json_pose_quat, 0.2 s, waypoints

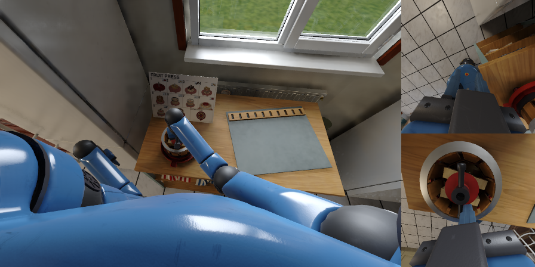R 440 161 160, 1 1 -100, 38 -93 0, 0. L 268 483 125, -1 0 -100, 82 -57 -1, 36. Base. Camera 94 7 910, 47 6 -88, 12 -99 0
{"right": {"position": [0.440, 0.161, 0.160], "rotation": [0.002, -0.981, -0.192, -0.004], "gripper": 0.000}, "left": {"position": [0.268, 0.483, 0.125], "rotation": [0.003, -0.887, -0.462, 0.004], "gripper": 0.036}, "base": [0.000, 0.000, 0.000]}

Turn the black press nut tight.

{"right": {"position": [0.435, 0.199, 0.159], "rotation": [-0.002, -0.974, -0.226, -0.003]}, "left": {"position": [0.268, 0.484, 0.125]}}
